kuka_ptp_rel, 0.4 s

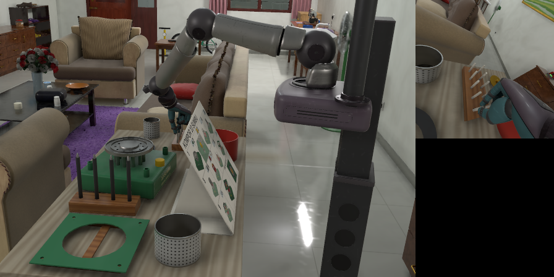R joints -6 81 -31 64 -6 51 114, 589 -209 82, 1 0 -100, -39 -92 0, 0, tips 15 37 125, 16 53 126, 6 44 67, -10 41 59, -21 41 54. Torso joints 860. Base. Camera -37 1343 666, 29 -89 -35, -95 -31 3

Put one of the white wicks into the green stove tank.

PTP_REL {A1 -3.49, A2 -8.28, A3 0.29, A4 5.47, A5 -3.11, A6 1.88, A7 -1.98}
GRIP(0.4)
SET_torso({t1 -1.2})
